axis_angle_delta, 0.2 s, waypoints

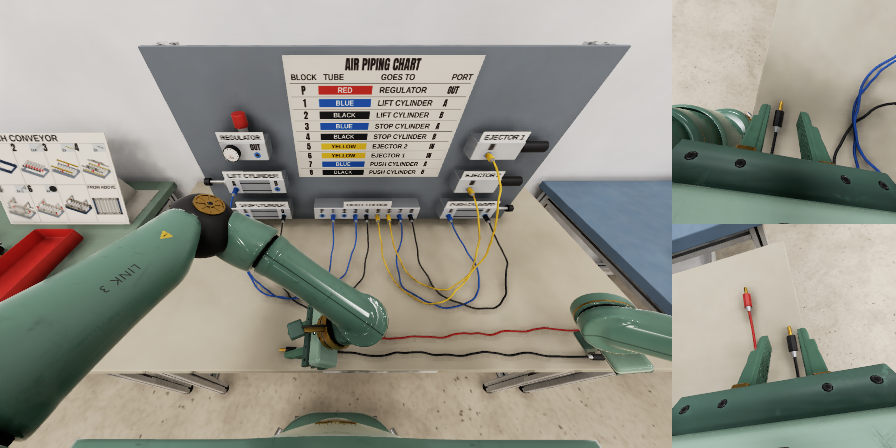R 274 -584 855, 0 -67 -74, -100 1 -1, 34. L 283 94 853, 2 68 -74, 100 -2 1, 34. Base. Head 0 47. Camera 141 -1 1386, 68 0 -73, 0 -100 0

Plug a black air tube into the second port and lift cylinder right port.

right position: -0.2 -0.4 -0.4; rotation: 0.71 -0.34 -0.61 0.2
left position: -0.1 0.0 -0.3; rotation: -0.96 -0.01 0.26 0.4
base: 0.0 0.0 0.0
